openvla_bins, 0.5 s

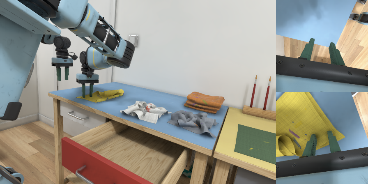R -289 18 948, -9 97 23, -81 6 -58, 30. L -453 -82 1001, -9 97 23, -49 16 -86, 40. Base. Camera 1058, 9 -97 -23

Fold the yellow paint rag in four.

127 128 127 128 127 128 59 128 128 128 128 128 128 92 128 128 128
